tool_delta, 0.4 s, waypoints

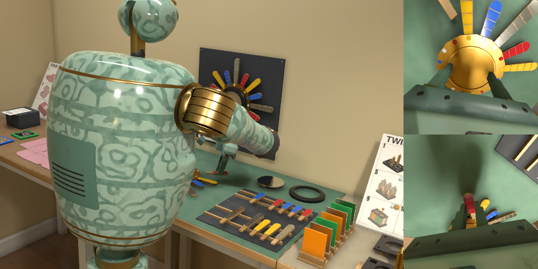R 96 626 1485, -26 96 -2, 8 0 -100, 19. L -51 639 1508, 0 100 0, -67 0 -74, 81. Base. Camera 667, 1 31 95, 100 -5 0

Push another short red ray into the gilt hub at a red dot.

R493484513505501516482 L500500500500500501507 B500500500
